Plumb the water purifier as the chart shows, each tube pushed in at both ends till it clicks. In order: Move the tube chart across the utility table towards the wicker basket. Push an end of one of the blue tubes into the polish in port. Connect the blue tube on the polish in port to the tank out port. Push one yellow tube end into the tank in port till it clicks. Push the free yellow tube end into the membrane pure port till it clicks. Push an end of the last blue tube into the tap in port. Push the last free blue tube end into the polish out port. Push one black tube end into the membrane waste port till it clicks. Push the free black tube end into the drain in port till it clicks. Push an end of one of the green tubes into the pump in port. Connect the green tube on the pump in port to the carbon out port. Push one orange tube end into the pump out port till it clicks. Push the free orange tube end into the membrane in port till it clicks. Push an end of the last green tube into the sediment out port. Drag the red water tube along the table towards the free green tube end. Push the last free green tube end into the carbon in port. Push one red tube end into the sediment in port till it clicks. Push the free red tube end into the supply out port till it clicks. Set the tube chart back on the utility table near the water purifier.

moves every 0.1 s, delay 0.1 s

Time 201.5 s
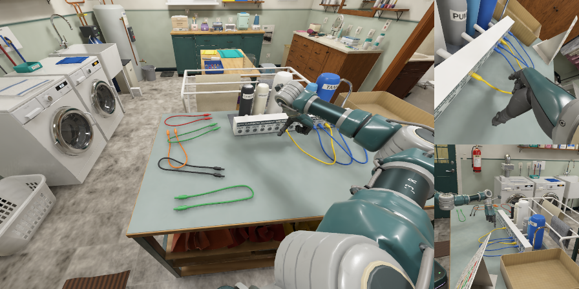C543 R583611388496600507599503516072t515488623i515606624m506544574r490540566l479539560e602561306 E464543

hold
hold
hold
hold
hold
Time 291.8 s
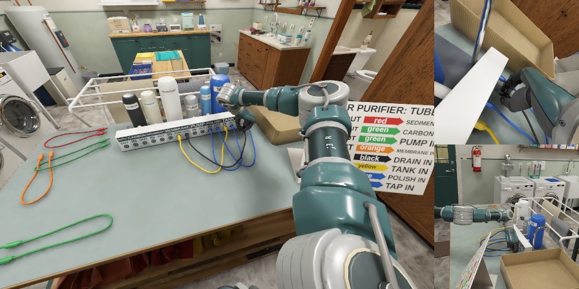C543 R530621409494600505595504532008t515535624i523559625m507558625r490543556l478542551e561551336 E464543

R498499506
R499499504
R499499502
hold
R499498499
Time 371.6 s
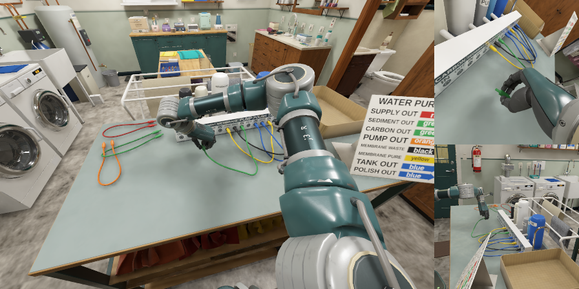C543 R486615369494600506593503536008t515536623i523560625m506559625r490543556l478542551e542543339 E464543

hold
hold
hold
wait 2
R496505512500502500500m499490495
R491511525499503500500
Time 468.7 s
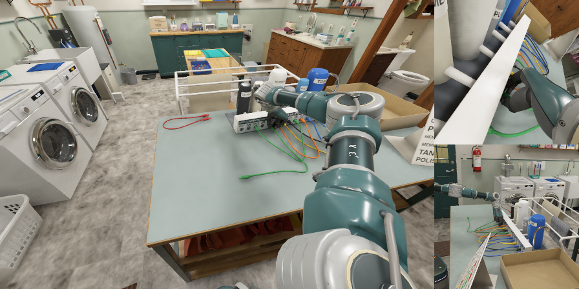C543 R569623414495600504596504527008t515536623i523559625m506559624r490543556l478542551e577553328 E464543

R498499501501502500500t505530485i497484493m499484492
R498499502501503500500i497484493
R497499504501504500500
R497498505500505500500
R497498505
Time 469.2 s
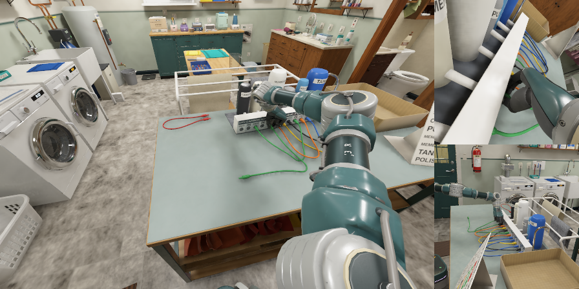C543 R568623415495600505598504521007t513536623i522558624m506559624r490543556l478542551e574553330 E464543

hold
R499499501501501500500
hold
hold
R499499499t505523490i499488495m500488494
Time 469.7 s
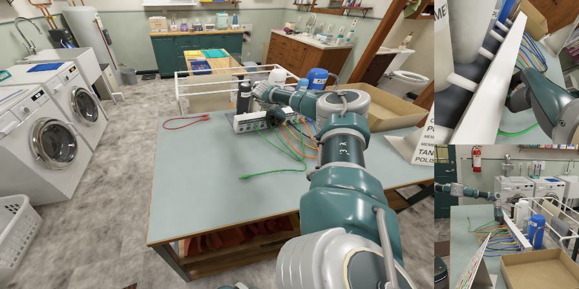C543 R568623416495600505598504519007t513536623i522558624m506559624r490543556l478542551e572553331 E464543

R500499498t502508498i500496499m500496499
R500499497t500499500i500501500m500501500
Rt500499500
R500499497500501500500t500499500i499502500m500502500
R500499496501502500500t500498500i500502500m500502500
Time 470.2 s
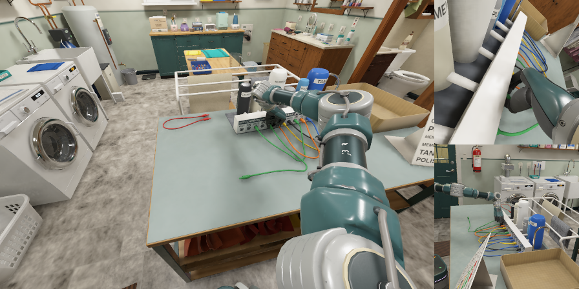C543 R568623415495600506598504518012t513534623i522561625m506562625r490543556l478542551e574553330 E464543

R501500491503507499500t500497500i500503500m500503500
R503501485505513498500i500502500
R503502482507515498500t500498500i500501500m500501500r500499501l500499501
R503502484506514498500t501498500i501500500r500500503l500500503
R502501489504509499500i501501500r500499505l501498505
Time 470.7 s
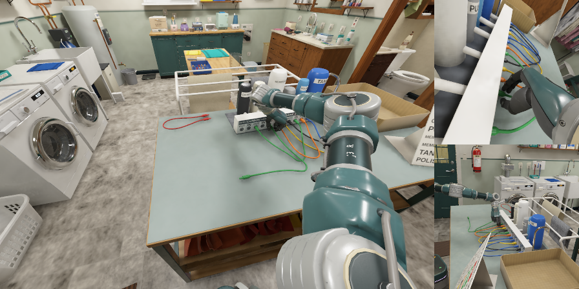C543 R570624409501599516600500497018t514530623i522563625m506564625r490543558l478541553e577554328 E464543

Rt501498501r500497505l500499503
Rt501499501i501501501m500501501r500498505l501498504
Rt501501501i501499501m500498501r500499505l501499504
Rt501505500i501496500m500496500
Ri500494500m500494500l500500502
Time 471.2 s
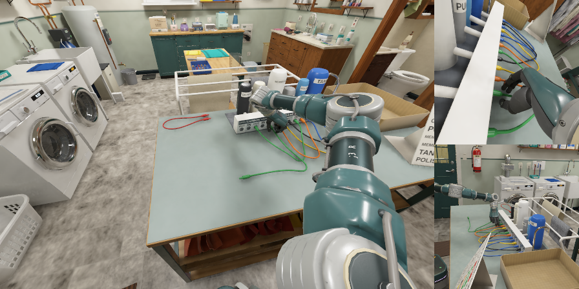C543 R570624409501599516600500496015t515532624i524561626m506561625r490540565l479539559e577554328 E464543

Rt500505500i500494500m500494500
Rt500504500i500494500m500495500
R499499499t500504500i500494499m500494499
Rt500504500i500494499m500494499
Rt500505500i500494500m500494499
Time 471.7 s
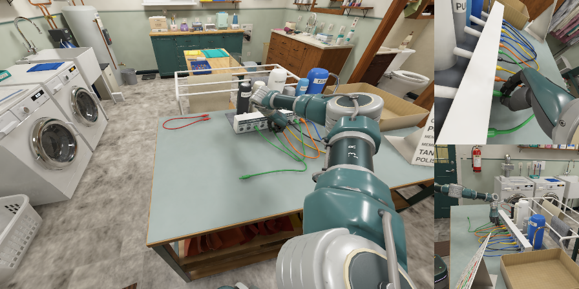C543 R569624409501599516600500496004t515536625i524554626m506556626r490540566l479539560e577554328 E464543

Rt500506500i499500500m500493499
Rt500502499i499500499m500493499
Rt500510497i499493498m500494497
Rt502525491i497486495m499488493r500500498l500500498
Rt504537484i495481492m498483490r500500497l501500497
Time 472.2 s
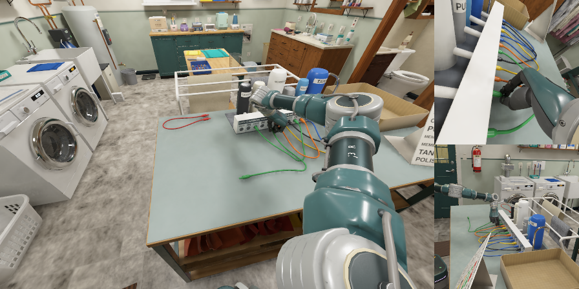C543 R569624409501599516600500496002t515536625i524552626m507554627r490540565l478539559e577554328 E464543

R499499499t505540480i494479490m497480488
Rr500500497l501501497
Rr500500497
R500499499i494479490l500500498
R500499500r500500497l500500498
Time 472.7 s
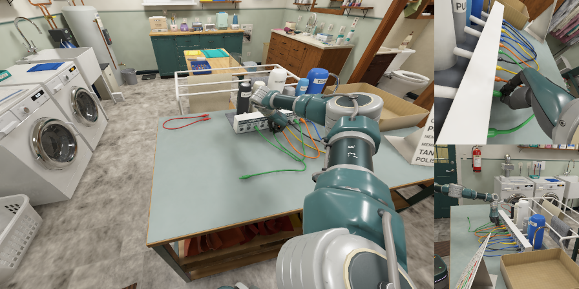C543 R570624409501599516600500496001t515538625i524552626m507555627r490540560l479540555e577554328 E464543

R501499500l500500498
Rr500501497l500501498
R500499501l500501498
R500499501
Rr499501499l500501499
